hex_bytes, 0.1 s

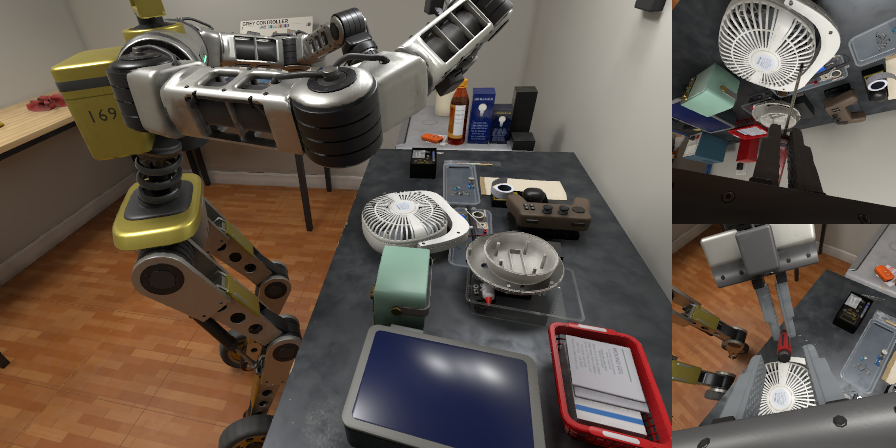R 127 215 711, -32 70 64, 85 -9 52, 39. L 98 267 768, 39 77 -50, 85 -9 52, 9. Base. Camera 1271, -5 57 82, 100 8 0

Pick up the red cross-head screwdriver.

80880989D800800800A41800800800800800800FEF800800800
